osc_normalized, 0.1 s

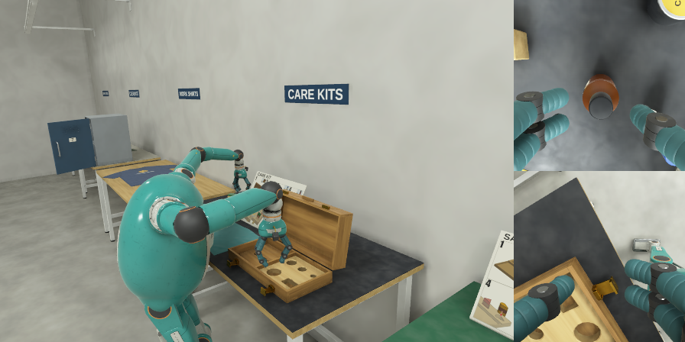R 353 -359 203, 0 0 -100, -100 -1 0, 39, tips 0 -29 145, 12 28 147, -12 28 147. L 351 752 113, 9 11 -99, 74 -67 -1, 48, tips 0 33 145, 12 -32 147, -12 -32 147. Base. Camera 183 -1411 775, 12 96 -24, 99 -13 -4

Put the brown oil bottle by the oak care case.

[0.000, 0.000, 0.000, 0.000, 0.000, 0.000, 0.37, 0.000, 0.000, 0.000, 0.000, 0.000, 0.000, 0.000, 0.000, 0.000, 0.001, -0.001, -0.041, 0.000, 0.000, 0.000, 0.24, 0.000, 0.000, 0.000, 0.000, 0.000, 0.000, 0.000, 0.000, 0.000, 0.000, 0.000, 0.000]
